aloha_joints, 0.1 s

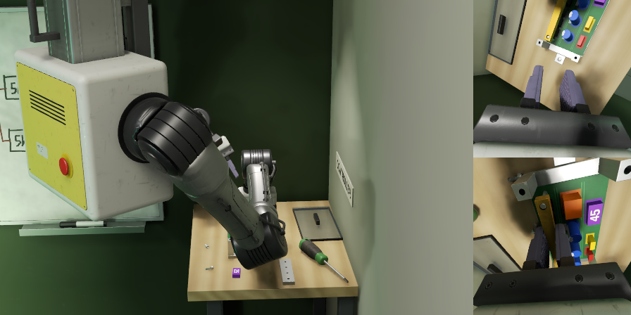R joints 35 -5 -52 78 25 -104 1, 470 78 51, 0 0 -100, -81 59 0, 13. L joints 17 21 -1 102 58 -99 78, 506 245 128, 18 -59 -79, -82 35 -45, 27. Torso joints 456. Base. Camera -624 -1296 884, 56 75 -34, 80 -61 -2
[0.300, 0.363, -0.022, 1.777, 1.015, -1.722, 1.359, 0.29, 0.618, -0.089, -0.911, 1.369, 0.437, -1.811, 0.009, 0.14, 0.456, 0.000, 0.000, 0.000]

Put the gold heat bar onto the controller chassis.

[0.300, 0.364, -0.022, 1.776, 1.015, -1.722, 1.359, 0.29, 0.615, -0.089, -0.913, 1.356, 0.435, -1.797, 0.005, 0.00, 0.456, 0.000, 0.000, 0.000]
